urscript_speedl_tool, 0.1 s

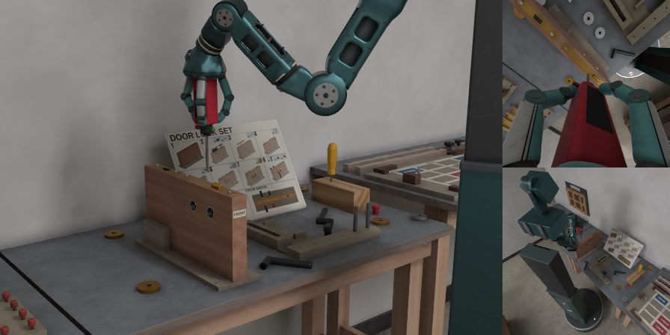R -106 224 1432, -2 100 1, 81 2 -59, 39, tips 0 -24 151, 27 16 151, -24 14 151. Base. Camera 592, 0 23 97, 100 0 0

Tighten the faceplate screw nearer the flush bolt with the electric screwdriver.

speedl(in_tool([0.058, -0.199, 0.006, 0.03, 0.01, 0.03]), a=5)
rq_move(214)
set_thumb([0.000, 0.000, 0.000])
set_index([0.000, 0.000, 0.000])
set_middle([0.000, 0.000, 0.000])
set_base([0.000, 0.000, 0.00])
